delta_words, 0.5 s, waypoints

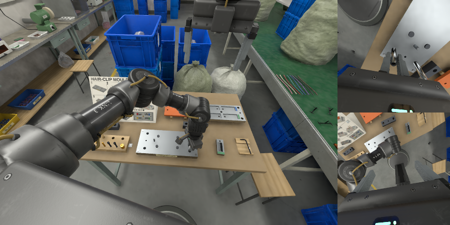R 105 168 315, 0 100 0, 96 0 -29, 110. L 119 672 340, 0 100 0, -27 0 96, 18. Base. Camera 756, 0 75 66, 100 0 0

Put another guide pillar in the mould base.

R right 0 L up 23 near 1 open 19 B500500500
